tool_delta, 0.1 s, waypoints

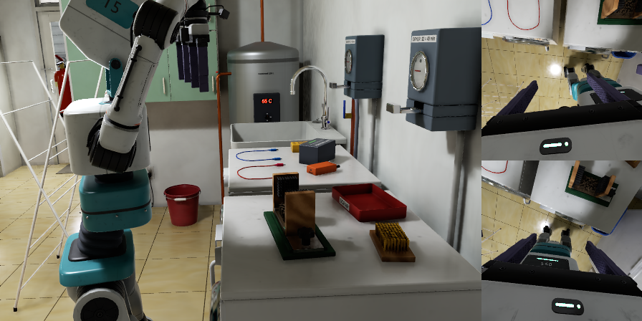R -121 106 1251, 0 100 0, 27 0 -96, 128. L -194 98 1508, 0 100 0, 27 0 -96, 128. Base. Camera 533, -1 26 97, 100 3 0

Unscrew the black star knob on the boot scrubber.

R500499501500500500500 L500501500500500500500 B500500424
